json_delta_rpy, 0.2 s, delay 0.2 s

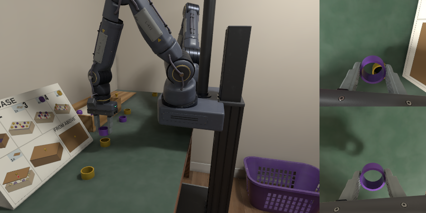R 181 -481 102, 0 0 -100, -100 -1 0, 43. L 342 320 98, 0 0 -100, 100 2 0, 43. Base. Camera -73 1022 464, 23 -92 -32, -97 -25 2

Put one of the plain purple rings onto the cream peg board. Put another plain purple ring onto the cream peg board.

{"right": {"position": {"x": 26.9, "y": 23.9, "z": 6.0}, "rotation": {"roll": 0.0, "pitch": -0.1, "yaw": 0.2}, "grip": 0.35}, "left": {"position": {"x": 7.6, "y": -17.7, "z": 6.2}, "grip": 0.35}}
